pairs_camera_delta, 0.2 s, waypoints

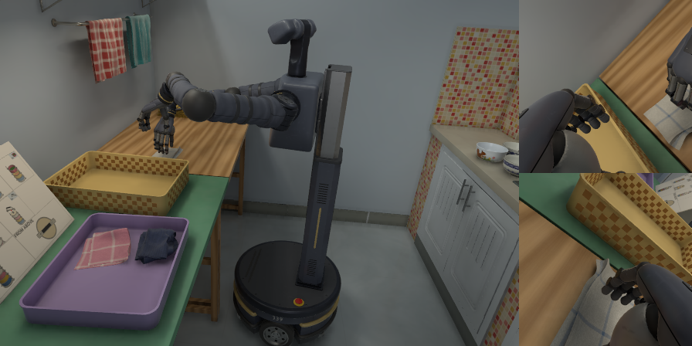R -410 -114 1641, -5 91 42, -10 41 -91, 68, tips 15 5 124, 21 88 126, 4 88 126, -13 89 122, -27 91 109. L -401 -173 1417, -6 90 43, 95 18 -25, 64, tips 15 -7 124, 21 -86 125, 3 -86 125, -13 -87 122, -28 -88 109. Base. Camera 679, 5 -90 -43

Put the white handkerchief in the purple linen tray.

R: position x=-4 y=+7 z=+4 rotation rx=+0.0 ry=+0.1 rz=+0.1 grip=-1 thumb thumb_x=+0 thumb_y=+0 thumb_z=+0 index index_x=+0 index_y=+0 index_z=+0 middle middle_x=+0 middle_y=+0 middle_z=+0 ring ring_x=+0 ring_y=+0 ring_z=+0 little little_x=+0 little_y=+0 little_z=+0 | L: position x=+0 y=+0 z=+0 thumb thumb_x=+0 thumb_y=+0 thumb_z=+0 index index_x=+0 index_y=+0 index_z=+0 middle middle_x=+0 middle_y=+0 middle_z=+0 ring ring_x=+0 ring_y=+0 ring_z=+0 little little_x=+0 little_y=+0 little_z=+0
